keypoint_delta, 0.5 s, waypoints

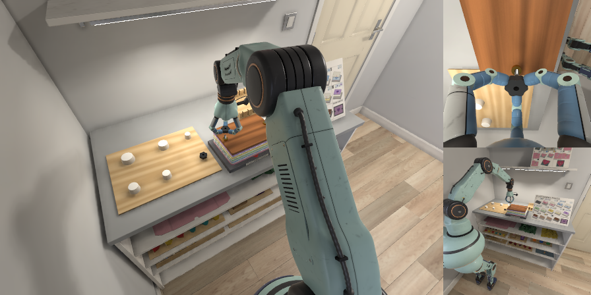R 15 555 622, -1 100 1, -1 1 -100, 26, tips 0 -22 131, 18 9 132, -18 10 132. Base. Head -27 46. Camera 1561, 0 72 69, 100 0 0

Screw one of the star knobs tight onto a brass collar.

R499515500502501485502501514t500505498i490495494m509495495 B500500500 E500501
